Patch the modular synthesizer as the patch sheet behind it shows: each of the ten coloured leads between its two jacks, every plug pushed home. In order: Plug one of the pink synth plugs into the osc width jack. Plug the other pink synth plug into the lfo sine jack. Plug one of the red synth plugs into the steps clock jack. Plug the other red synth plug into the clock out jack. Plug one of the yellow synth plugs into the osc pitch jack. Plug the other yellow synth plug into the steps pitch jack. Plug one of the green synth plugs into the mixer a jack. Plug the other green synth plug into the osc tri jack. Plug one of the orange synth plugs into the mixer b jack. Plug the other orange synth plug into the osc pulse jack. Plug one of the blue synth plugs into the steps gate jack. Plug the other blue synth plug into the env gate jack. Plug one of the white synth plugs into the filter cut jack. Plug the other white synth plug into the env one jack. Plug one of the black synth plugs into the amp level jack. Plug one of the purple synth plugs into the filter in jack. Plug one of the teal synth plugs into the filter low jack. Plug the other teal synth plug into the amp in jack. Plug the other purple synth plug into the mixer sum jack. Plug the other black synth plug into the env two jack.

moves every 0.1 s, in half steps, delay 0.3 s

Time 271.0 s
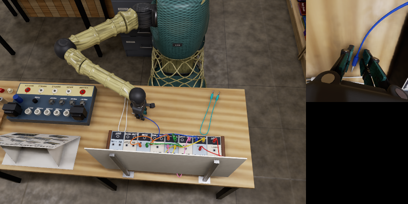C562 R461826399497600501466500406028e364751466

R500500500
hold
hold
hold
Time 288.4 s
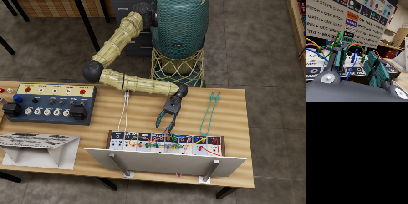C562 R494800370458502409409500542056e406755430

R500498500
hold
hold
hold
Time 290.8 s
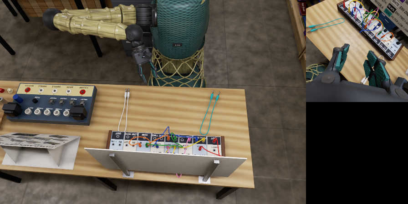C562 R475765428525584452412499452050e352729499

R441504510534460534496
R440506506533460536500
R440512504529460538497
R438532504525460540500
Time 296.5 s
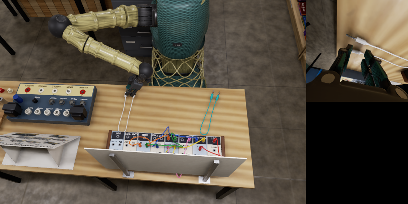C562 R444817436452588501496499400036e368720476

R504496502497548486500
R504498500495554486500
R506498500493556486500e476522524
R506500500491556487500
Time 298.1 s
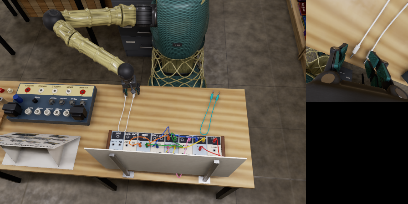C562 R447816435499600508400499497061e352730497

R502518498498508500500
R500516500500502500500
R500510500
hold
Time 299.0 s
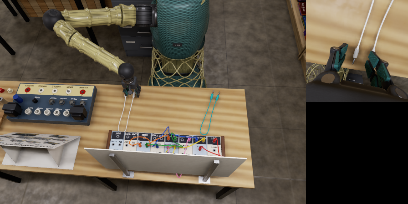C562 R447820435500600502402500518061e351731499

R499506492
R499508492
R499508490500502500500e501506492
R499506492e500508494
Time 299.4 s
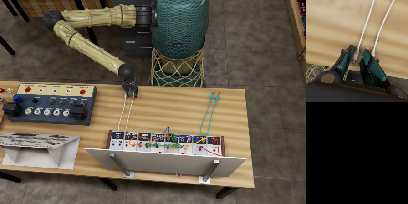C562 R447821434500600502402500518028e352731498

R500508494
R500508494
R502510496
R502510498
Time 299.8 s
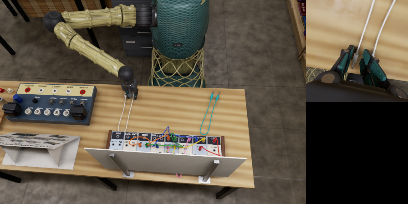C562 R447823432500600503402500519028e352732497

R500510498
R500510500
R502510500
R502510500
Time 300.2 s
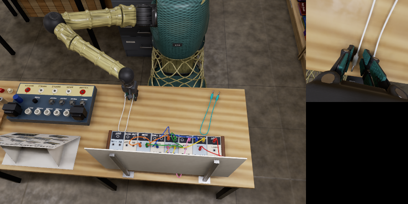C562 R447825431500600503402500519028e352732495

R502510500
R500510500
R500500500
hold
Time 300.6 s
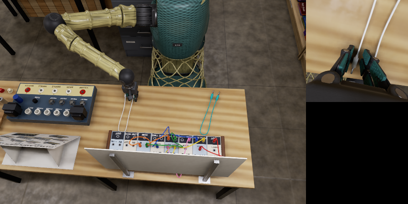C562 R447827431500600502402500519028e352733494

hold
hold
hold
hold
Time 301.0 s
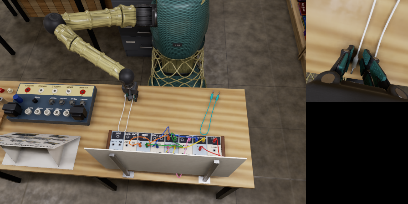C562 R447827431500600502402500519028e352733495

R502500500500500500490
R502500500500500500490
R500500500500500500476
hold
hold
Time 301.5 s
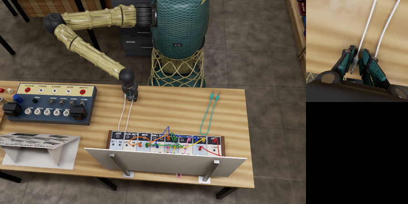C562 R447827431500600502402500519018e352733494

hold
hold
hold
R502492500
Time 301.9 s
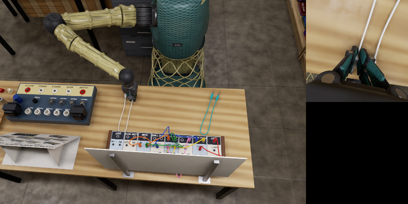C562 R447827431500600502402500519012e352733495

R502482500
R502456502
R502430500
R502400494496500502500
R501384484490500503500
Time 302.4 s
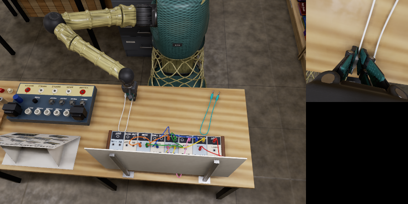C562 R447825431500600502402500519012e352732495

R501386462478498506500e504466524
R500400440466498506500
R498430418457496509500
R497458406447496510500
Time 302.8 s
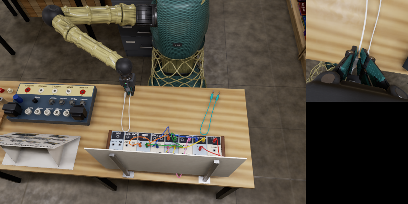C562 R447803428499600496402500518012e352725501

R499480400441496510500
R499492400438496508500
R499498400438496508500e497524480
R497498402440496508500e496532472
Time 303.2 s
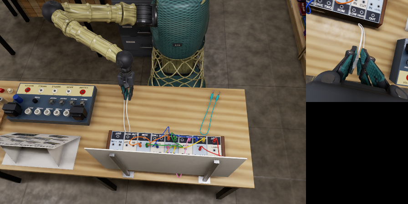C562 R446789410493593463401499516012e354720503

R497496402440494508500e498536468
R497496402438494506500
R495498404440496506500
R495498406440496506500
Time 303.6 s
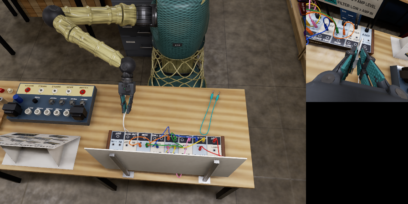C562 R445788388489568428401499514012e355723498

R496502410442494506500
R496506418446494506500
R495522436456496503500
R499540454468496502500
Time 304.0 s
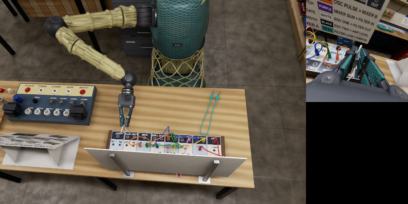C562 R444788367489532406401500511012e355732488

R500548476482498501500
R501550492492498501500
R502536498
R502520500
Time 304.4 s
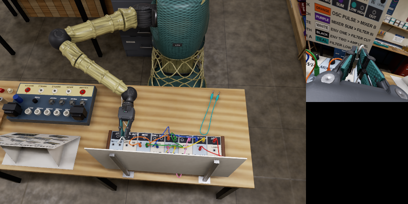C562 R443793355492504400400500508012e357745478

R502508500
hold
hold
hold
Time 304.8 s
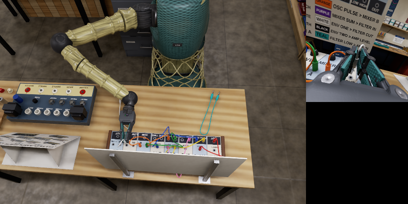C562 R443800354492502400400500508012e358750475

R500500502
R498500502
R496502502
R498504500
R500504500
R500508500
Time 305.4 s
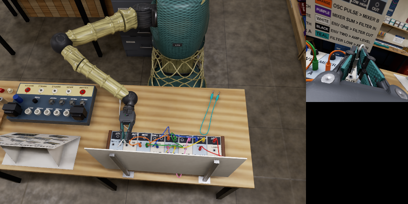C562 R443800354492502400400500508012e358750475

R500510500
R502510500
R502510500
R500508500
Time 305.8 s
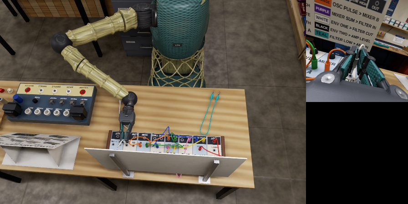C562 R443801354492502400400500508012e358751476

R500508500
R500510502
R502514502
R500516502
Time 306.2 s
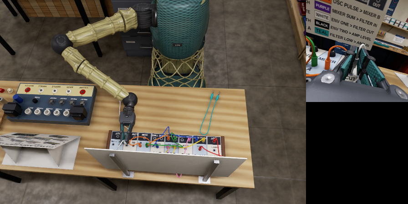C562 R443804354492502400400500508012e358752475

R500508502
R500504502
hold
hold
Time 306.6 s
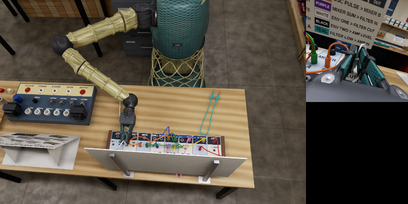C562 R443806354492502400400500508012e358753474

hold
R500506502
R500510502
R500514502
R500516502
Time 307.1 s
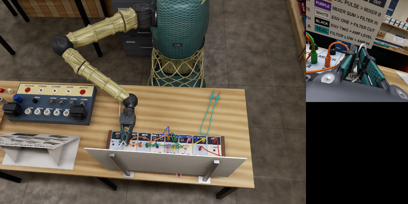C562 R443806354492501400400500508012e358753474

R500514502
R500516502
R500520500
R500524500
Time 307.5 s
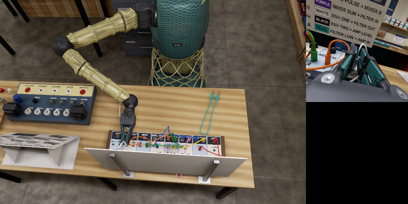C562 R443808354492501400400500508012e358754473

R500526500
R500524502
R500522502
R500522502
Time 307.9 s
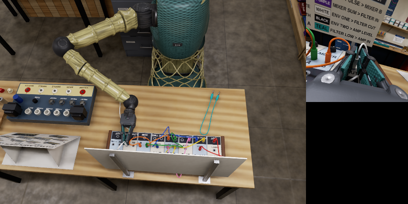C562 R443810354492501400400500508012e359755473

hold
R500522500
hold
hold
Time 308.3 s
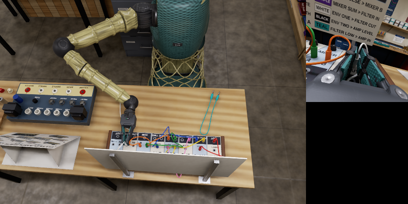C562 R443811354492500400400500508012e359756472

R500512500504500500510
R500502502504500500508
R501494508
R503484518
R507488540
R506490560
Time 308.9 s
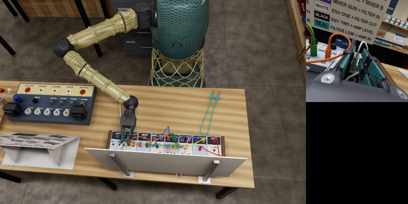C562 R442812354492502400400500508020e359756473

R505484574
R507476576500500500513
R506464558
R505458536500500502535
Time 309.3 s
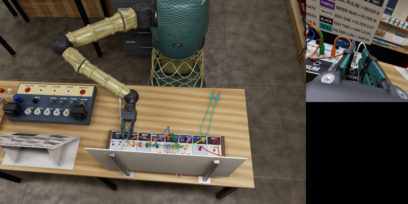C562 R443809365492502400400500508020e356755477

R503466516
R500480504
R500490498
hold
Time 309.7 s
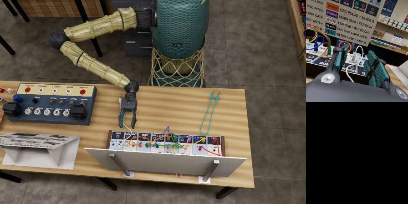C562 R444801376492503400400499508056e351753485

R502498500
hold
hold
R500494502
R500484502
